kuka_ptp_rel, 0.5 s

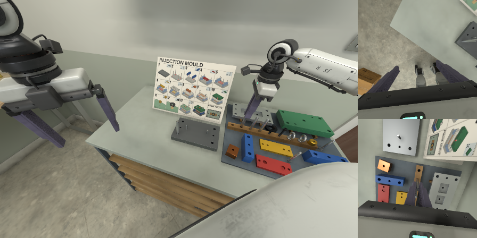R joints 86 84 -79 101 -89 97 -32, 391 -483 118, 0 0 -100, 75 -66 0, 11. L joints 108 31 -87 98 107 -100 69, 436 115 224, 0 0 -100, 0 -100 0, 128. Torso joints 375. Base. Camera 145 -32 487, 65 -28 -70, -39 -92 0

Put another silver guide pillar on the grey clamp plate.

R: PTP_REL {A1 5.91, A2 -10.60, A3 -4.40, A4 -0.95, A5 1.25, A6 1.17, A7 9.83}
R: GRIP(0.0)
L: PTP_REL {A1 -0.06, A2 0.03, A3 -0.04, A4 0.11, A5 -0.06, A6 0.08, A7 0.05}
SET_torso({t1 0.8})
